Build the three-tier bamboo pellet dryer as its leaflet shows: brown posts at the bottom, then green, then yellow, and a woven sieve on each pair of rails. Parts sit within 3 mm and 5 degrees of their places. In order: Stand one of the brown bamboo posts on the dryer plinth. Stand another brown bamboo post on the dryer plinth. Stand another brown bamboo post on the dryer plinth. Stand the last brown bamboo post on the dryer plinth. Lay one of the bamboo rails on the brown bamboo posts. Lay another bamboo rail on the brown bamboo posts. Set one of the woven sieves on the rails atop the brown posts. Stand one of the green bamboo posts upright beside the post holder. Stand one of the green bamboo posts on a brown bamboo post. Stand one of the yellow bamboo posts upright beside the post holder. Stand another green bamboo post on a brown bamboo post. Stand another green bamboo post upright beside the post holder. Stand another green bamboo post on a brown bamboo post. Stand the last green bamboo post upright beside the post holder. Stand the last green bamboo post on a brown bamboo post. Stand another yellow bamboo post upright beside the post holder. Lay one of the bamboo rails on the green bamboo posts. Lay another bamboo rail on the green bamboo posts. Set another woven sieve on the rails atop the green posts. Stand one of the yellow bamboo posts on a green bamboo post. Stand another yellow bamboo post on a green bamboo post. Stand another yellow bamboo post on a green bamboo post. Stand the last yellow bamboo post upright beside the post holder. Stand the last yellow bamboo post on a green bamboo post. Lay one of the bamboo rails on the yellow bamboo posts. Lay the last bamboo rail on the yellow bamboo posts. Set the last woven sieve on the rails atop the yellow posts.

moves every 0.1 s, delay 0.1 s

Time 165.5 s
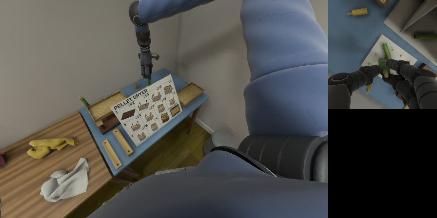C553 R469619421500600500475500403007t500485675i515517678m485511676e566496385

hold
hold
R494496493500498499500m500492497
R487493486500497499500
R477493476500495499500
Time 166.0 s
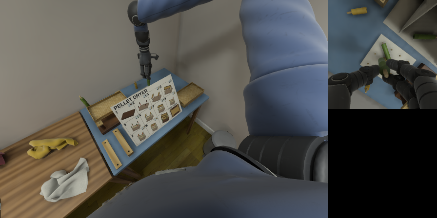C553 R468618420500600500476500403007t500485675i515517678m485511676e564496385

R471494468500492498500e474493499
R466495462500491498500e468491498
R464495461499491498500
R464497460499490498500
R464498460499490498500
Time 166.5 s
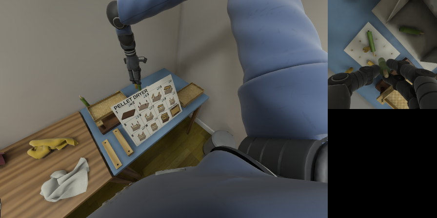C553 R451616401504600500492500400007t500485675i515517678m485511676e550492384

R463497460499491499500e462497496
R463497460499491499500i500479490
R464497460499490498500
R463498459498490498500
R463498460498491499500e459499491
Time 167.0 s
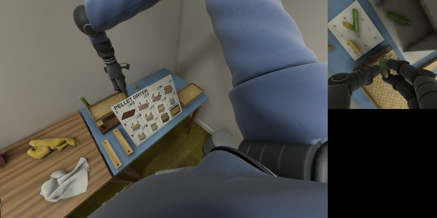C553 R431615379507600500510499401007t500485675i515516678m485511676e529489381

R463498460499491499500
R464498460499490499500
R464499460498490498500
R463498460498491498500e457500483
R463498460499491499500
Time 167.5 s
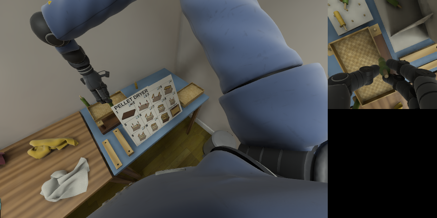C553 R412615358511599498528495404007t500485675i515516678m485511676e505489374

R464499460499491499500
R466499462498491499500
R471501468498492499500
R477502475499494499500
R486504484
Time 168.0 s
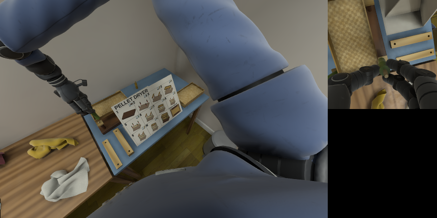C553 R395615339514599498543492410007t500485675i515516678m485511676e484489363

R494505492500499501500
R499503497500499501500
Rm500493498
R500499499
hold
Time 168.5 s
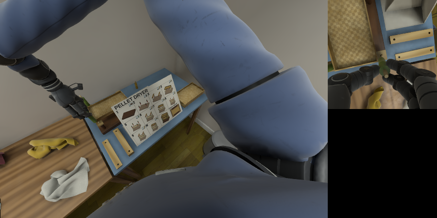C553 R392617336514599498545492411007t500485675i515516678m485511677e479491361

hold
hold
R501499499
R502500499
Re500499499
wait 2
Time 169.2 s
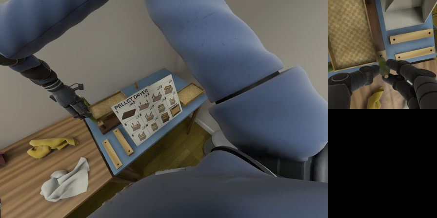C553 R392617336514599498545492411007t500485675i515516678m485511677e479490361

hold
R501499500
R503499500
R505500500500500501500
R505500500
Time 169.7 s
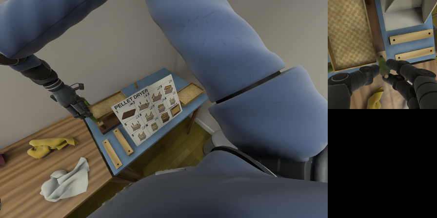C553 R393617336514599498545492411007t500485675i515516678m485511677e480490361

R505500500i500478489
R504502499500500501500
R502503499
R501504499
R500504499
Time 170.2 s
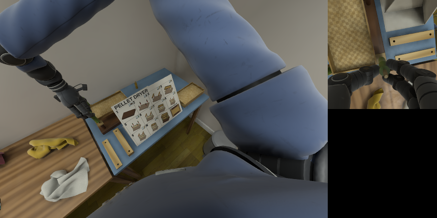C553 R395619337512599498545493411007t500484676i515516678m485511677e482491363

R500504499
R500504499
R500505499
R500505499
R500504499
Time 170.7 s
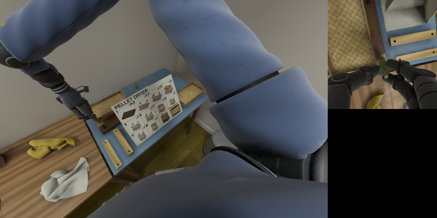C553 R395622337512599498545493411007t500484676i515516678m485511677e482493364

R500504499
R500504498
R500504498
R500505499
R500506499
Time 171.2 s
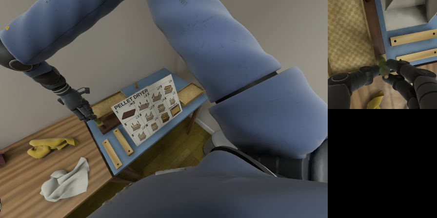C553 R395624337512599498545493411006t500485675i515516678m485511677e481494365

R500499499t500516493i500479491m500494498
hold
Ri500478490
hold
hold
hold
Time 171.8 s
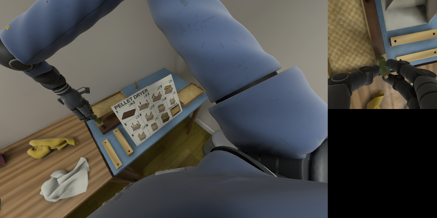C553 R395623337512599498545493411007t500484675i515516678m485511677e482494365

Rt500513495i500483493m500495498
R500499499t500504498i500494498m500498499
Rt500499500i500501500m500501500
Rt500498500i500502500m500502500
Rt500497500i500503500m500504500
Rt500496500i500503499m500505500
Rt500488500i500511499m500517500
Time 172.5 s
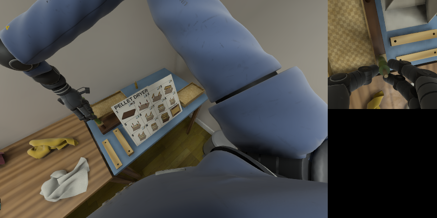C553 R395623337512599498545493411012t500482676i515520678m485513677e482494365

Rt500488501i500511500m500516501
Rt500492501i500507501m500511501
hold
R500498499i500499500
R500490499
